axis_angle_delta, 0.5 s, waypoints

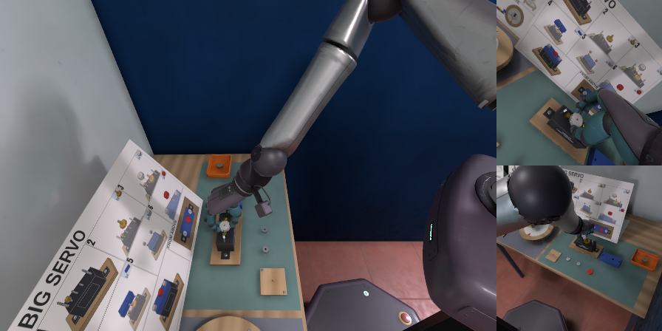R 521 164 83, 0 0 -100, 71 70 0, 20, tips 15 30 124, 24 66 125, 7 64 125, -10 43 56, -22 42 51. Base. Camera 257 384 616, 46 -57 -69, -79 -61 -3

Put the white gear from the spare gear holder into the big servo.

position: 0.1 0.1 -1.2; gripper: 0.5; thumb: 0.1 1.5 -0.5; index: -0.1 -0.7 -0.2; middle: 0.0 -0.8 -0.3; ring: 0.0 0.0 0.0; little: 0.1 -0.1 0.0
base: 0.0 0.0 0.0
